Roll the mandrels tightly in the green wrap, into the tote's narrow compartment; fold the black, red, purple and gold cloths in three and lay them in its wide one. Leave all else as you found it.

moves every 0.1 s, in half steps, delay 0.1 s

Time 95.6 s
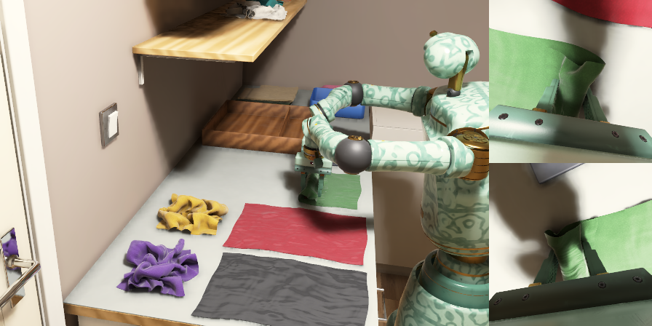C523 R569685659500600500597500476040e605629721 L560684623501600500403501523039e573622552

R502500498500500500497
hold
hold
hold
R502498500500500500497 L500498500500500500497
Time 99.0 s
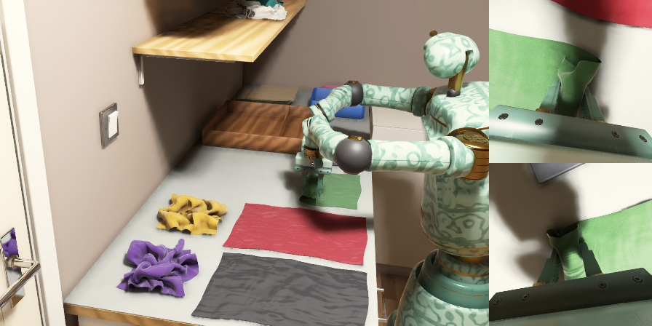C523 R569685659501600500597499477034e605629721 L560684623501600500403501523034e573622552

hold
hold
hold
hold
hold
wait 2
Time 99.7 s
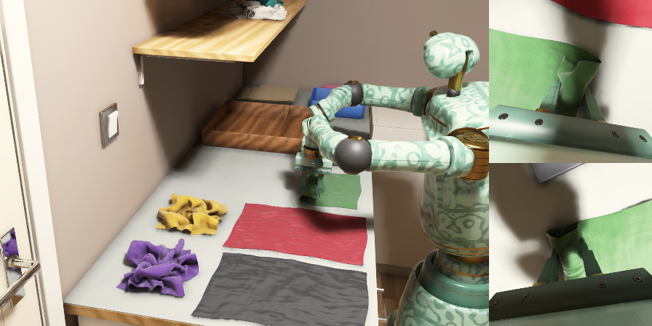C523 R569685659501600500597499477034e605629721 L560684623501600500403501523034e573622552

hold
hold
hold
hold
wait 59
R500500500500500500497 L502498500500500500497
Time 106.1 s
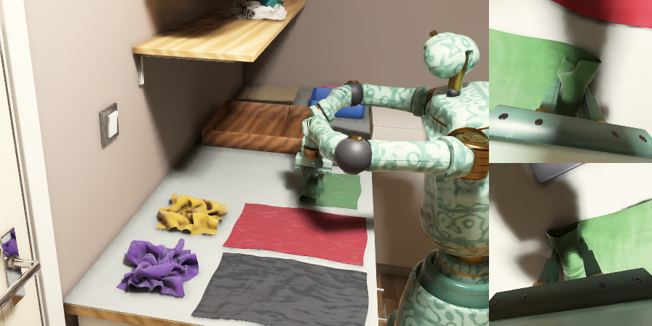C523 R569685659501600500597499477034e605629721 L560684623501600500403501523034e573622552

hold
R502500500500500502497 L500498500500500500497
L500500500
R500502500500502500500
hold
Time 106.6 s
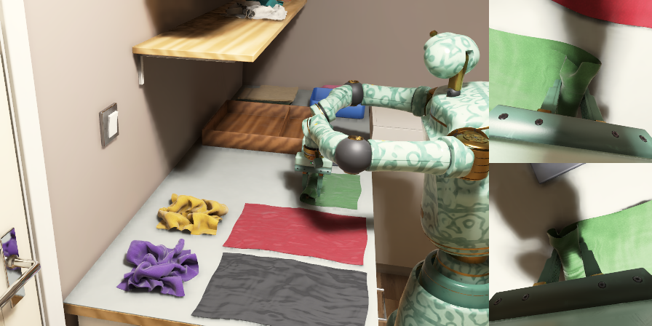C523 R569685659500600500597500477033e605629721 L560684623501600500403501523032e573622552

hold
R500502500501500504500 L500498500501500504500
R500500500503500509500 L500498500502500511500
R500498500502500512500 L500496500502502514500
R498498500502500514500 L500496500504500515500
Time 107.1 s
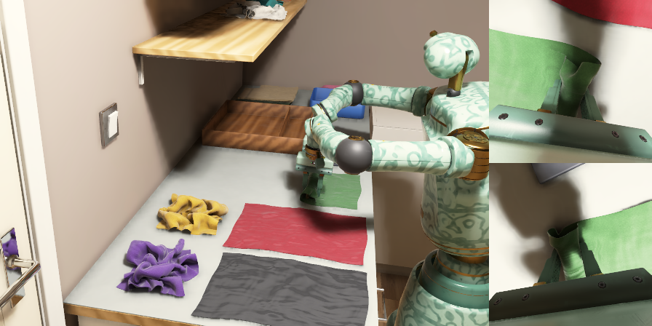C523 R569684659496600501597504477033e605629721 L560684623496600501403496523032e573621551

R498498502503502517500 L500494500505500517500
R498496500505502519500 L500494500505502519500
R498496500505500519500 L500494500503502519500
R498496502505500519500 L500496500503500519500
R498494502505502521500 L500496500505500521500
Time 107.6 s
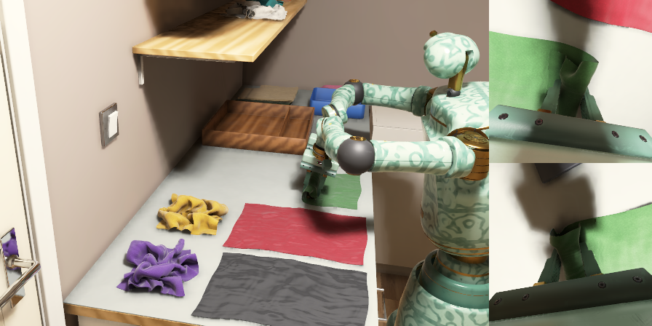C523 R569684659480598505595521478033e606628723 L559683623480598505405479523032e573621548

R498492500505502521500 L502494500505502521500
R498492500505500521497 L502494500505502521500
R500494500505500521500 L500494500505500521500
R500496500505500521497 L498494500505500521500
R498494500504500523500 L500494500505500521500
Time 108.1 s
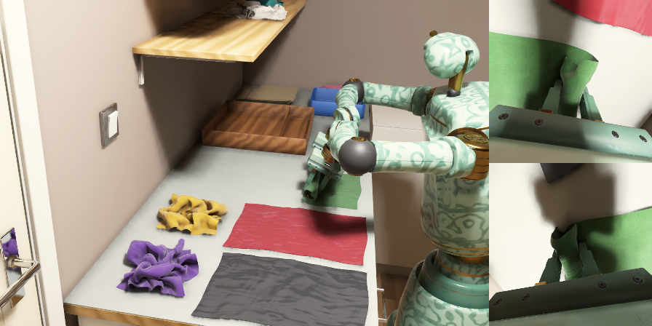C523 R568683659463593509590538478030e607628724 L559682623463592509410462522029e574620546

R500494500505500521500 L500496500505500521500
R500496500504500513500
R500498500501500504500 L500498500501500504500
hold
R502500500500500500503
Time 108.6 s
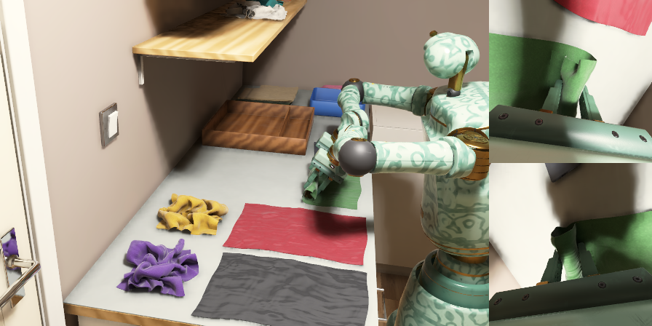C523 R568682659451586512584551480027e606628723 L558681623451586512416449520029e574621546

hold
hold
hold
hold
hold
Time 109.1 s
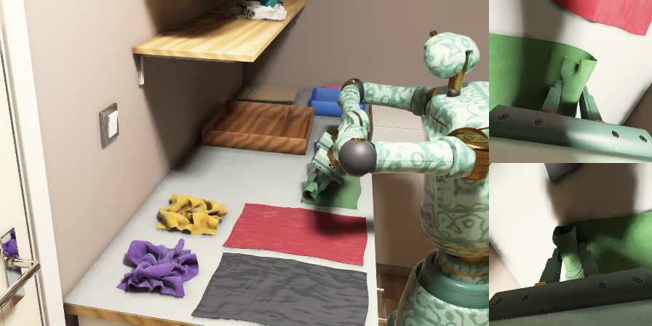C523 R568682659451586512584551480030e606628723 L558681623451586512416449520029e574621546

R500498500500500500504
hold
R500498500500500500505
hold
R500496500500500500505
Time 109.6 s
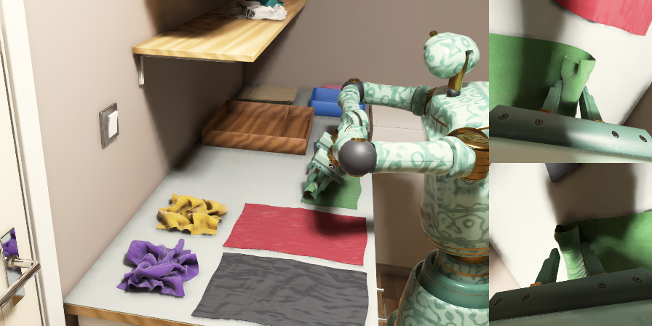C523 R568682659451586512584550480039e606628723 L558681623451586512416449520029e574621546

R500494500
R502494500
R506490499
R511484498500500500504
R513476496
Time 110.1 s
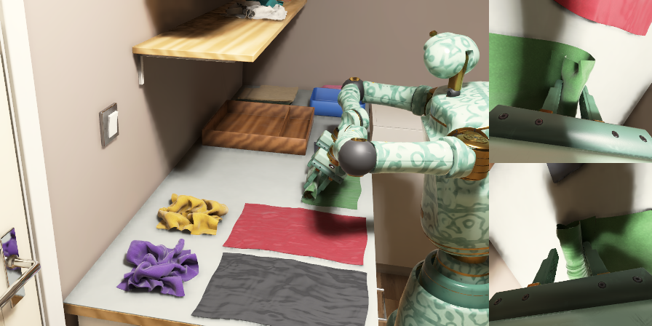C523 R568680659451586512584550480048e606627723 L558681623451586512416449520029e574621546

R517470495
R517472495
R512478498500500500507
R507488505496500497500
R500494514491500494505
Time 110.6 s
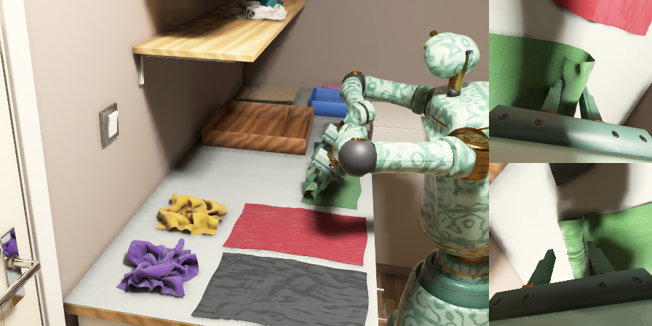C523 R572674658451586512584550480055e606621723 L558681623451586512416449520029e574621546

R496500526482498487500
R494500537475496482505
R493500543471496481500
R493498543469496481505
R496500540469496481500
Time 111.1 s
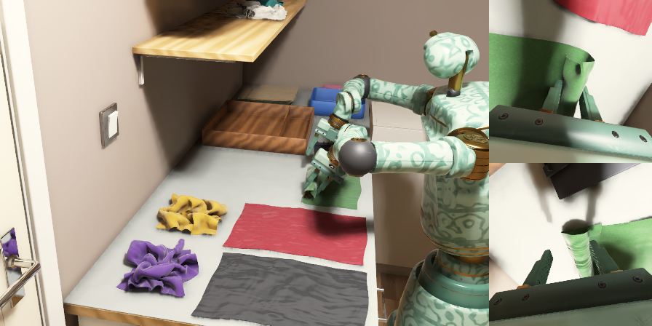C523 R570674667463593492590533473070e616627736 L558681623451586512416449520029e574621546

R498500534470496483500
R500500526474496488500
R501502520477496490504
R501506516479494492500
R501510516477494492500
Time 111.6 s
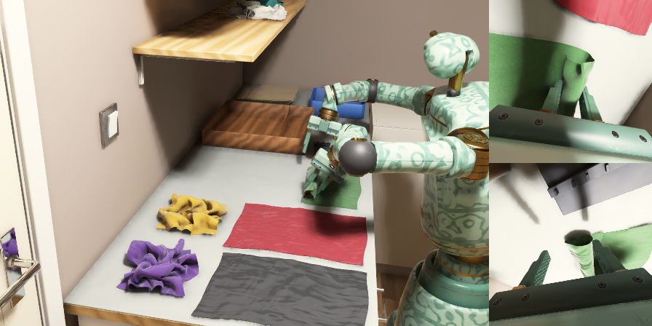C523 R570674674476592468595514471074e628633746 L558681623451586512416449520029e574621546

R504514515477494492500
R504514513479494492504
R504514511483494493500
R503512509485494495500
R501510506486496498500
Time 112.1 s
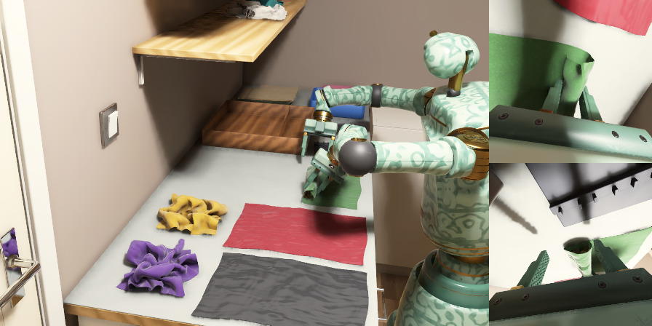C523 R570677678484586451597503474078e635638749 L558681623451586512416449520029e574621546

R501508504490498498500
R502504502
R502500500498498500503
hold
R500500500500500500500
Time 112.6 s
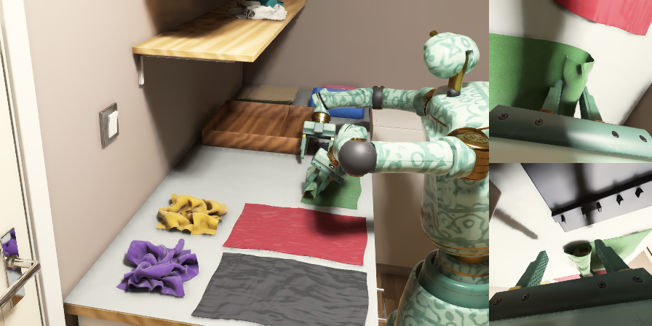C523 R570679679487582444597500477081e637640750 L558681623451586512416449520029e574621546

hold
hold
R503492494506500499497
R504484490514502498500
R502480486521502497497
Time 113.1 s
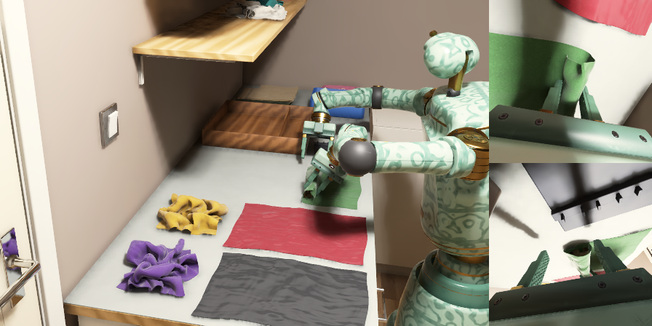C523 R570678678487584447597500476078e636640749 L558681623451586512416449520029e574621546

R501478482523502498500
R501478480525502498497
R502480478527502498500
R502484476527502498497
R502490476525500498500
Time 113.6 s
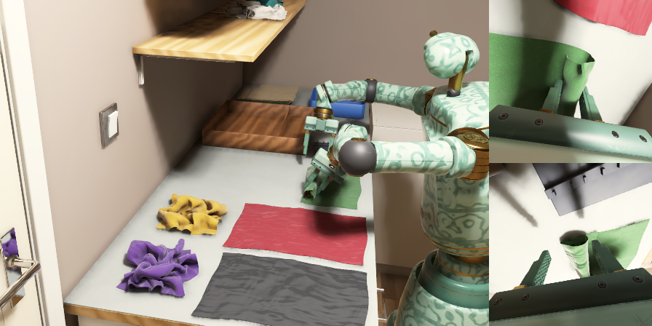C523 R571673673488594467597504475069e627632745 L558681623451586512416449520029e574621546

R500494474525500498497
R501498470524502500500
R500502465524502500497
R500504464524500500500
R500504464522500502497
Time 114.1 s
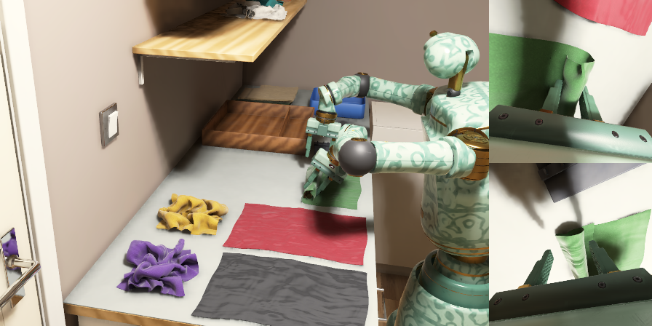C523 R570673665489599489597508475063e615624734 L558681623451586512416449520029e574621546

R499506467520500501500
R500506476514500500497
R501506482510500502500
R501508492506500501497
R501508496
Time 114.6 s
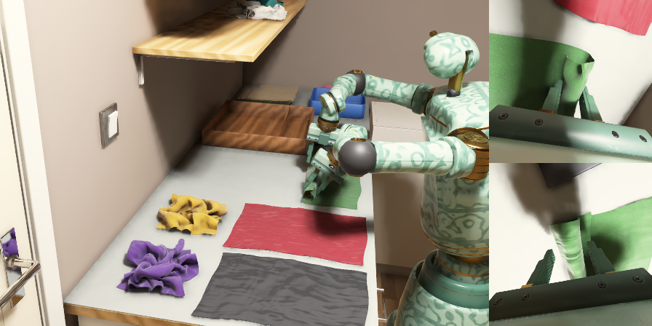C523 R570675659488599503596512477054e606619723 L558681623451586512416449520029e574621546

R500510500498500500497
R502510500
R502504500500500500497
hold
R500498500500500500497
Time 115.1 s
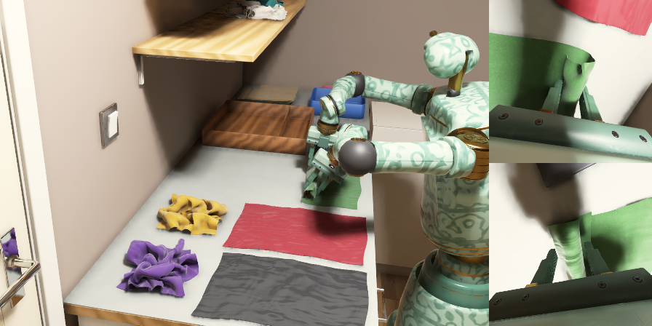C523 R570677659488599503596512477048e606621722 L558681623451586512416449520029e574621546

R502500500
R502500500500500500497
hold
R500498500500500500497
hold
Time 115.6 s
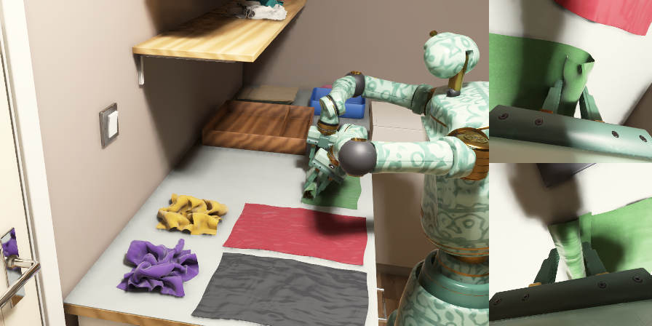C523 R570677659489599503597512477042e606621722 L558681623451586512416449520029e574621546

R502498500500500500497
hold
R502500498500500500497
R500500498
R500500500500500500497
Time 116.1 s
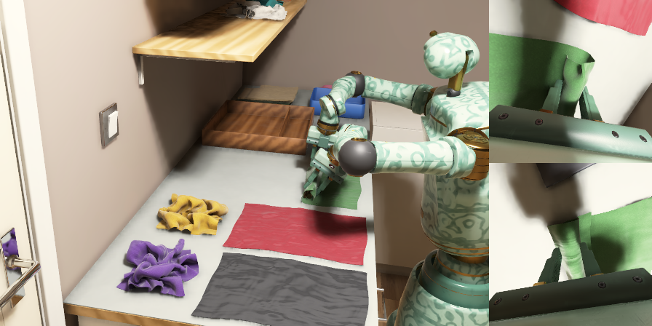C523 R570677659489599503597512477033e606621722 L558681623451586512416449520029e574621546

R500502500
R500506500
R500508500
R500510502
R500510502
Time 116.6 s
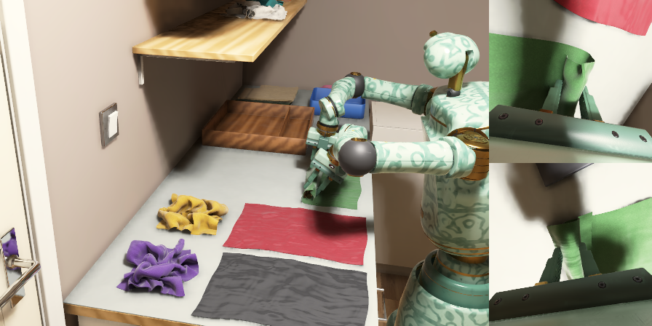C523 R570679659489599503597512477030e606621722 L558681623451586512416449520029e574621546

R500508500
R500504500
hold
hold
hold
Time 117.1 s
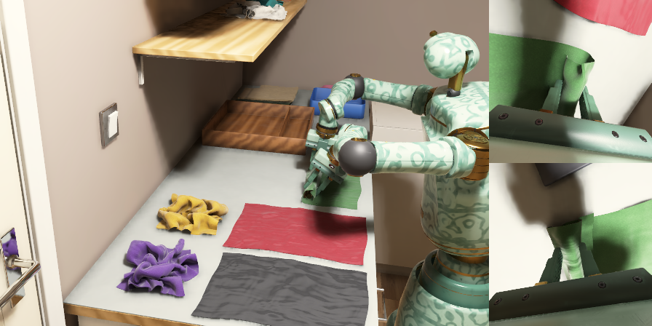C523 R569680659489599503597512477030e606623722 L558681623451586512416449520029e574621546

R500500498
R500502498
R500504500
hold
R502502500
R502504500
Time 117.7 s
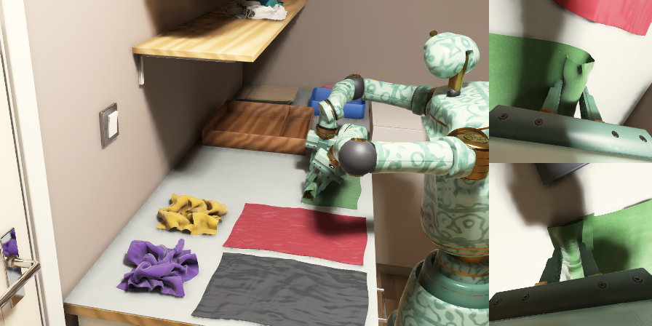C523 R569681659489599503597512477030e606623722 L558681623451586512416449520029e574621546

R500504500
R500504500
R500498500
R502498500
hold
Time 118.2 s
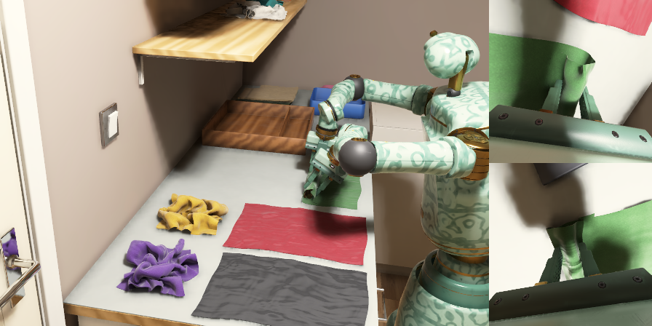C523 R569682659489599503597512477030e606624722 L558681623451586512416449520029e574621546

hold
hold
hold
R500498498500500500496
R502498498
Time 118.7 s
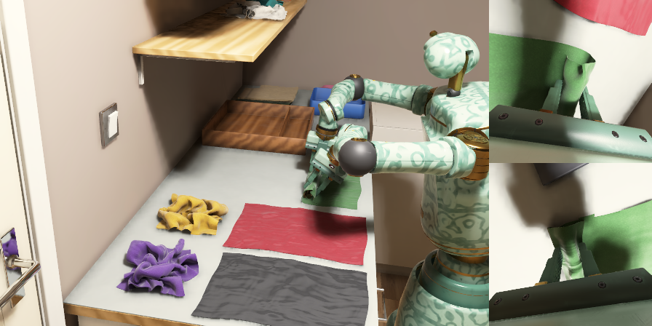C523 R569682659489599503597512477030e606624722 L558681623451586512416449520029e574621546

R502500500500500500496
R502500500500500500496
hold
R500502500500500500496 L500500500500500500497
L500498500500500500496
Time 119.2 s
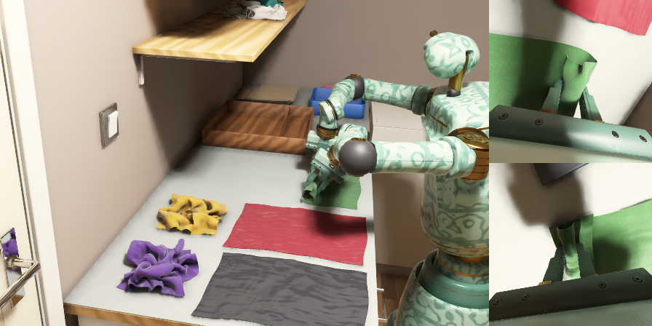C523 R570681659489599503597512477023e606623722 L558681623451586512416449520029e574621546

hold
L500498500500500500503
R502502500500500500496
hold
hold
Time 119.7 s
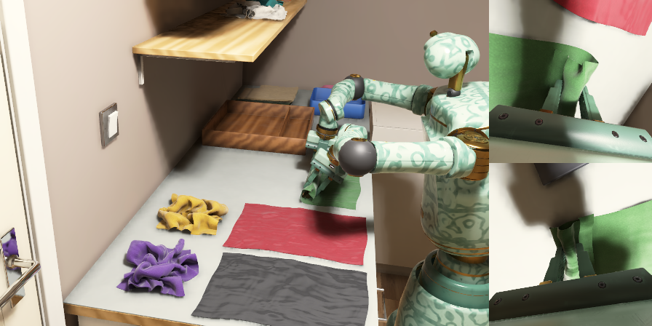C523 R570681659489599503597512477021e606623722 L558681623451586512416449520029e574621546

hold
L502500500
hold
hold
hold
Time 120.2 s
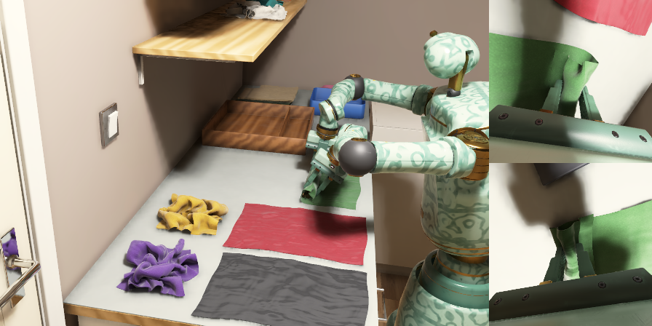C523 R570681659489599503597512477021e606623722 L558681623451586512416449520029e574621546

L502498500500500498500
L502496500499500494500
R500502500 L502494498497500491500
L502494500498500489503
L502494500498500488500
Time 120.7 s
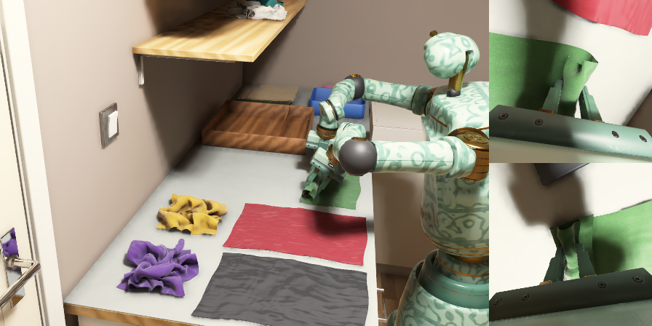C523 R570681659489599503597512477021e606623722 L559680623453588511415452521029e574620546

L502496498496500485500
L502496498496500485500
L502496500496500487500
L502496500496500485500
L502496498496500485500
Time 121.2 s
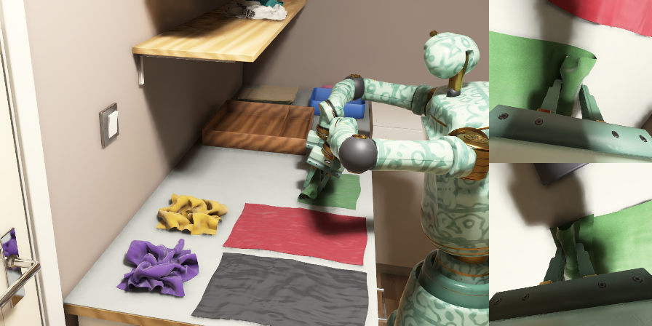C523 R570681659489599503597512477021e606623722 L559679623465593509409464522032e574618546

L502498498497498483500
L502498500497498483500
L502498500497500483500
L502498500497500483497
L502498500496500487496
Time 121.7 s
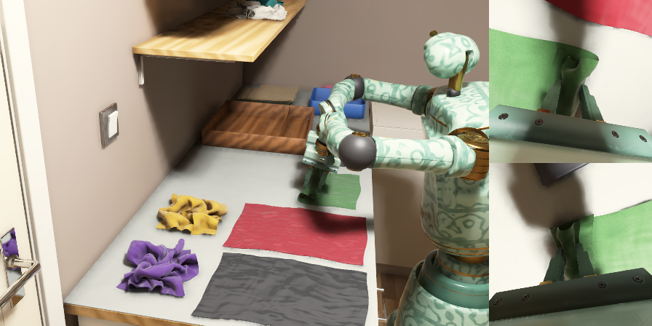C523 R570681659489599503597512477021e606623722 L560679623480598505405480523032e574618548

L502498500497500491500
L500498500499500496503
hold
hold
hold
